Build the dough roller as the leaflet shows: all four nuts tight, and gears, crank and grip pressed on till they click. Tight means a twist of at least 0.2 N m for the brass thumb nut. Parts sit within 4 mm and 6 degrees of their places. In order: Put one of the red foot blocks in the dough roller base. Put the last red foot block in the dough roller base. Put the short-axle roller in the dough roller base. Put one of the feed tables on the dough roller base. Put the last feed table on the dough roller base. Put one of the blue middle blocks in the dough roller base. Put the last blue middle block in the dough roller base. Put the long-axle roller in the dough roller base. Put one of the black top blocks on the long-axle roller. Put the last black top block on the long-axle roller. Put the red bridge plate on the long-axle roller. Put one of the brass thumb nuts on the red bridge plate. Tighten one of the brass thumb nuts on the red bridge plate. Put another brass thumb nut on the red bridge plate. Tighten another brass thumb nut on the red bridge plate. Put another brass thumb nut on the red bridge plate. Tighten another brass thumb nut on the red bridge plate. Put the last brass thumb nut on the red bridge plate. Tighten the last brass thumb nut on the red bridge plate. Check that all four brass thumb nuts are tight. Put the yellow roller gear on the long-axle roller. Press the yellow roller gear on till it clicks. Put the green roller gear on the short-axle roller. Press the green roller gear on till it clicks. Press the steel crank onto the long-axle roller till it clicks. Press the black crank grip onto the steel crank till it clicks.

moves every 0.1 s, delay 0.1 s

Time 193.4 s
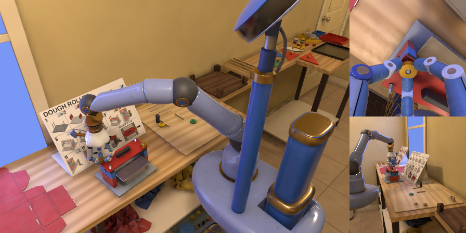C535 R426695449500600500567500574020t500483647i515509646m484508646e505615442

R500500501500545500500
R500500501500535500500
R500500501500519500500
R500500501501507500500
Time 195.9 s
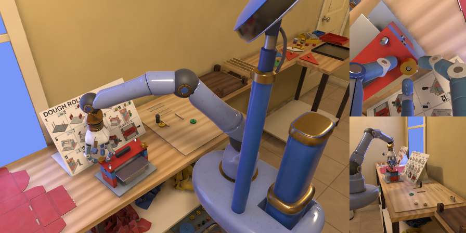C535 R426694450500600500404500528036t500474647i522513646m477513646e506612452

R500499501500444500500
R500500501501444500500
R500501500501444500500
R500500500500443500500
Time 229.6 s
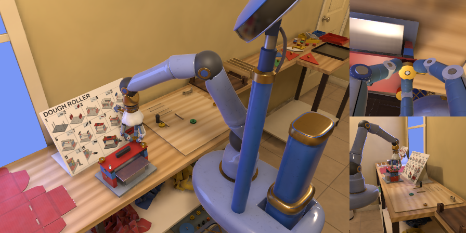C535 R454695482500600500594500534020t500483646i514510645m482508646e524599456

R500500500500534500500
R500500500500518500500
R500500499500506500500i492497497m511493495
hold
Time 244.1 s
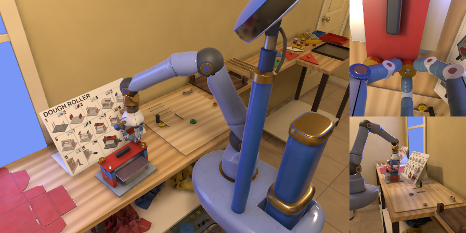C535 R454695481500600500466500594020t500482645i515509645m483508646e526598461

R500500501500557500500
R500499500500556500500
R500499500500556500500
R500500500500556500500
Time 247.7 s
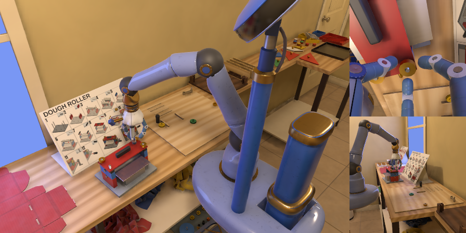C535 R454694481500600500488500599035t500475646i522513646m478513646e526598460

R501500501500441500500
R500500501500441500500
R500500501501443500500
R500499500501442500500
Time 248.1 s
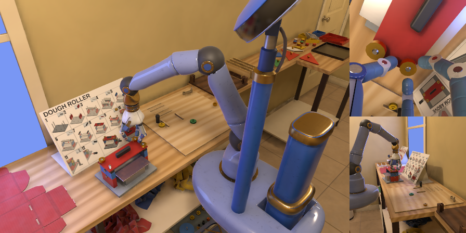C535 R455695481500600500416500555035t500475646i522513646m478513646e527598464

R500499500500442500500
R500500501500442499500
R500501501501442499500
R500502501500444500500t500503500i498499500m502499500
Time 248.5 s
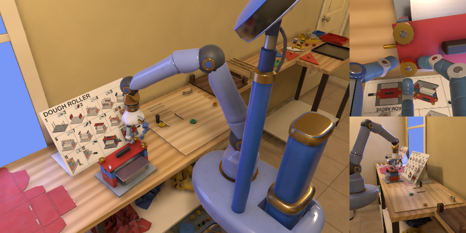C535 R455694482500600500404500472035t500475646i522513646m478513646e528598467

R500503500500454500500t500508500i493496500m507496500
R500504500500465500500t500505500i497498500m503498500
R500503500500480500500t500506498i492495497m508496497
Rt500511495i485491492m515492492
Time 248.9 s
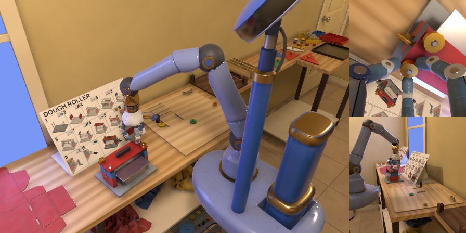C535 R455696482500600500445500417025t500481647i518511647m482510647e528598470

Rt500517491i477487486m522487486
Rt500514493i480488488m520489489
R500499501500501500500t500509496i485490492m515493493
R500499501500511500500
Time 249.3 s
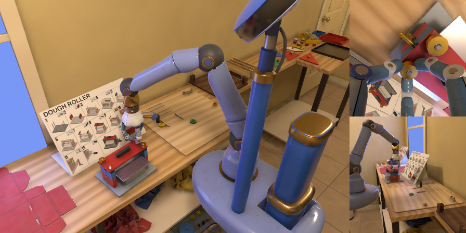C535 R454696482500600500450500414019t500484645i516510646m484508645e528598470

R500499500500525500500t500511495i482489490m517492491
R501499500500537500500t500513494i479488488m519490489
R501499500500544500500t500515492i476488486m520488487
R501499500500547500500
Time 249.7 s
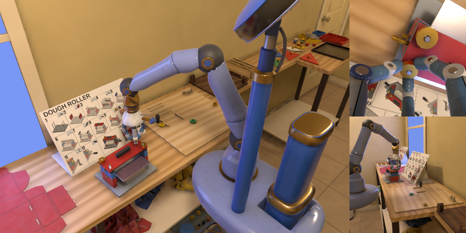C535 R454696482500600500419500441019t500484645i517508646m486509645e527598469

R501499499500547500500i476489485
R500499499500547500500
R500499499500548500500e498500490
R500499499500548501500
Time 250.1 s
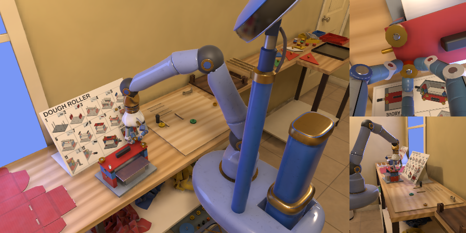C535 R455696482500600500400500507018t500484645i517509646m486508645e527598466

R500499499500547501500
R500499500499548500500
R499499499499548500500i476491486m519488488
R499499499500548500500t500513493i477492488m516489490
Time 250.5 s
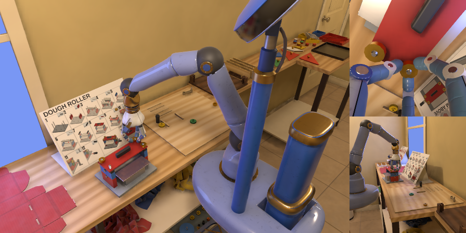C535 R455696481500600500429501570018t500484645i518507645m486509645e526598463

R498499499500547501500t500515492i475492486m517487488
R498499500500543501500i473494486m516485488
R499499501500537500500t500513493i478496489m514485490
R500499501500524500500t500505498i492499497m506493497
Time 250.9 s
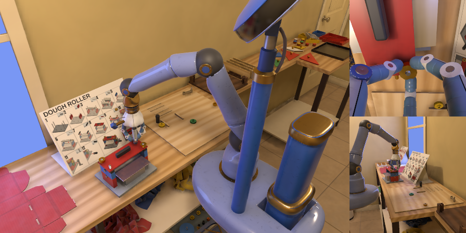C535 R454696481500600500486500599018t500484645i516502644m488514645e526598461

Rt500499500i502504501m499497500
R501499501500502500500t500498500i502505501m498498500
R500499500t500498500i502505501m497498500
Rt500499500i502504500m497499500
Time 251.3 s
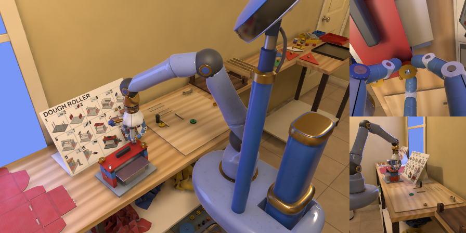C535 R454696481500600500501500600023t500481646i519504646m487514645e525598460

Rt500498500i503503500m497501500
Ri502501500
Rt500498500i501501500
Rt500498500i500503500m497499500
Rt500499501i498504501m498497501
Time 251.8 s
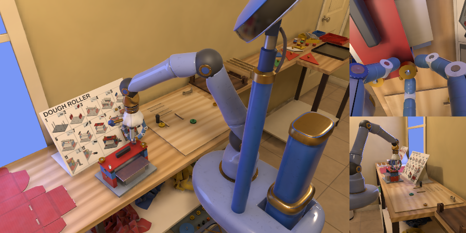C535 R454696481500600500501500600028t500478646i521507646m483514646e525598460

Rt500506501i493500501m503494501
Rt500501500i499502500m499498500
Rt500507497i491495496m509494496
Rt500511494i485492491m516491491
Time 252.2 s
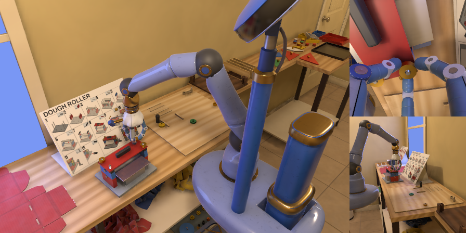C535 R454696481500600500501500600024t500480646i518510646m482511646e525598460

Rt500510496i487493494m514492493
R500499500500501500500t500511496i486492493m515491492
R500499500500518500500
R500500500500539500500t500510495
R499500500500551500500t500511494i485493492m515489491
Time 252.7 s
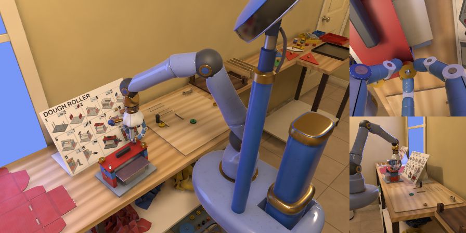C535 R454696481500600500511500599020t500483646i516508645m485510645e525599459

R499499501500554501500t500513493i480494490m515486490
R500499501500537500500t500511495i482498492m512485491
R500499500500515500500t500509496i484503494m510483492
Rt500511494i481504492m510480490
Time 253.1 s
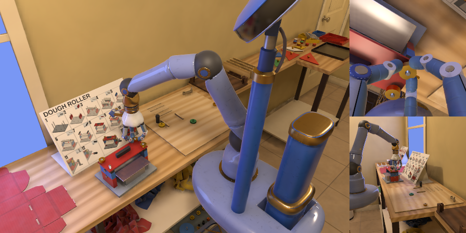C535 R454696481500600500571500571018t500484645i516501644m488514645e524599457

Rt500513493i478503490m512477488
Rt500515492i476503489m514475486
R501499500500509500500m513474486
R501499500500519500500i475504489m513473486
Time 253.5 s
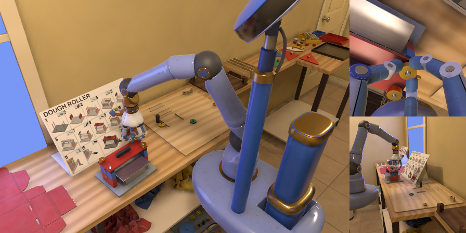C535 R454696481500600500573500568018t500484645i516502644m488514645e524599457

R501499500500517500500i475505489m512473486
Ri475507490m512472486
Rt501515492i475509489m511471485
hold
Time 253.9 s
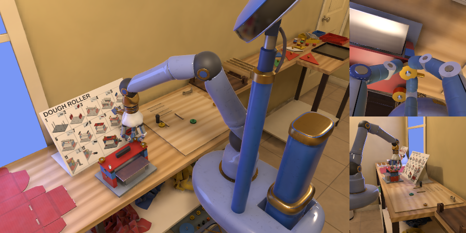C535 R454696481500600500584500555018t500484645i516501644m488515645e524599456

R501499500500502500500t501515492i475510489m511470485
R501499500500506500500
R501499500500511500500
R501499499500510500500
hold
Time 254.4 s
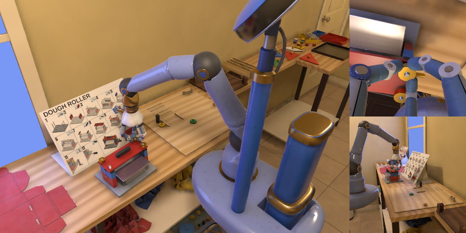C535 R454696482500600500588500547017t500484645i514501643m487515645e523599456

Rt501516492i481503492
Rt501517491i490494495
Rt501515493i501493501m515478487
Rt500506497i501497500m507492496
Rt500500499i500501499m499500500
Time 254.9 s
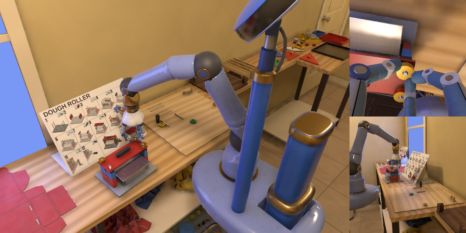C535 R455696482500600500589500545019t500481646i499515640m487513645e524599456

Rt500499500i501501499m498500500
Rt500498500m497499500
Rt500498500i502500500m497499500
Rt500497500
